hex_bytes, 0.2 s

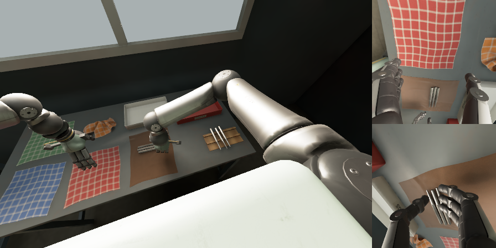R -130 657 331, -10 94 33, -2 33 -95, 19, tips 0 -19 145, 23 18 147, 0 17 147, -23 17 146. L -458 562 243, 0 100 0, -31 -1 95, 126, tips 0 76 145, 23 -74 147, 0 -74 147, -23 -74 147. Base. Head -18 54. Camera 1548, 0 81 59, 100 0 0

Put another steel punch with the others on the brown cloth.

9F37697D576083F991DA9800800800800800800800800800800800800800800800800800800000800800800800800800800800800800800800800800800800800
